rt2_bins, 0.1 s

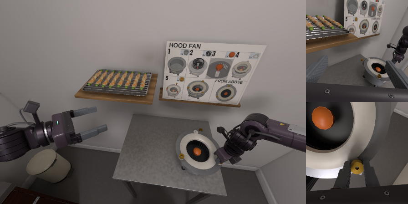R 359 -334 157, 0 0 -100, 34 -94 0, 23. L 394 194 446, 56 -79 -22, -79 -60 14, 110. Base. Head 0 44. Camera 136 -1 775, 72 0 -70, 0 -100 0

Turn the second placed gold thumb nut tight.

0 128 128 128 128 128 86 255 128 128 128 128 128 128 0 128 128 128 128 128
